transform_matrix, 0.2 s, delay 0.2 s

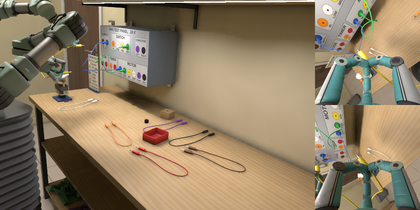R 452 6 236, 81 5 -59, -54 47 -70, 1, tips 0 -7 129, 9 4 132, -9 4 132. L 595 78 360, 58 -19 -80, -55 -81 -20, 0, tips 0 10 133, 4 -2 130, -8 -6 133. Base. Camera -332 -1164 533, 77 56 -31, 60 -80 5
right matrix: -0.237 -0.540 0.807 0.452 -0.883 0.466 0.053 0.006 -0.405 -0.701 -0.588 0.236; gripper: 0.001; thumb: 0.000 -0.007 0.129; index: 0.009 0.004 0.132; middle: -0.009 0.004 0.132
left matrix: 0.606 -0.548 0.576 0.595 -0.554 -0.811 -0.189 0.078 0.571 -0.204 -0.795 0.360; gripper: 0.000; thumb: 0.000 0.010 0.133; index: 0.004 -0.002 0.130; middle: -0.008 -0.006 0.133
base: 0.000 0.000 0.000

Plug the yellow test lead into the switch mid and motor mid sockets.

right matrix: -0.237 -0.539 0.808 0.450 -0.882 0.469 0.054 0.003 -0.408 -0.700 -0.586 0.237; gripper: 0.000; thumb: 0.000 -0.002 0.126; index: -0.004 -0.002 0.122; middle: 0.005 -0.002 0.121
left matrix: 0.605 -0.548 0.577 0.593 -0.555 -0.810 -0.188 0.075 0.570 -0.207 -0.795 0.361; thumb: 0.000 0.002 0.127; index: -0.002 0.002 0.126; middle: 0.001 0.001 0.126
base: 0.024 0.033 -0.060
